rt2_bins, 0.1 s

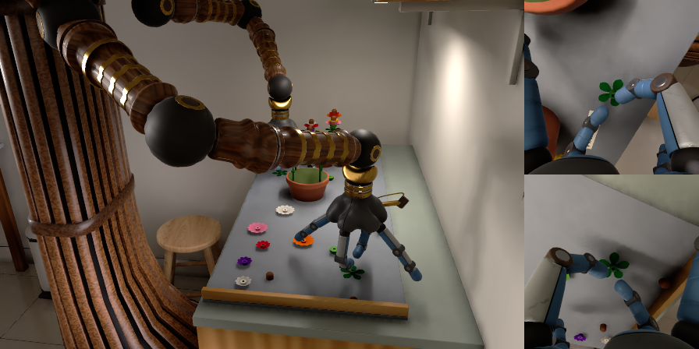R 692 -261 882, -1 0 -100, -44 -90 0, 21, tips 0 -20 162, 146 0 157, 0 20 163, -146 0 157. L 462 299 876, 0 0 -100, -49 -87 0, 21, tips 0 20 163, 144 0 160, 0 -21 162, -146 0 157. Base. Camera 631 -1174 1511, -15 90 -41, 99 15 -3

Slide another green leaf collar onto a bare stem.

0 128 128 127 128 128 128 227 128 128 128 128 128 128 128 128 128 128 128 128 128 128 128 128 128 128 227 128 128 128 128 128 128 128 128 128 128 128 128 128 128 128
